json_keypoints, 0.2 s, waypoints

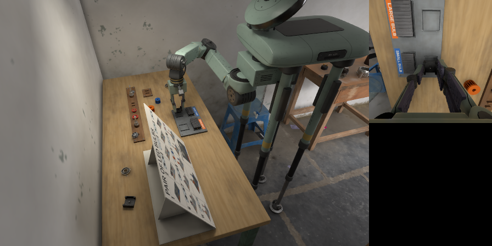R 535 -59 948, 0 0 -100, 100 7 0, 31. Base. Camera 671 889 1657, -13 -75 -65, -98 20 -3
{"arm": {"points": [535.8, -58.9, 1068.5, 509.8, -60.7, 948.5, 560.9, -57.0, 948.4]}, "base": [0.0, 0.0, 0.000]}

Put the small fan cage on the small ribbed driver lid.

{"arm": {"points": [535.8, -58.9, 1060.5, 512.4, -60.5, 940.5, 558.4, -57.1, 940.4]}, "base": [0.2, 0.0, 0.000]}
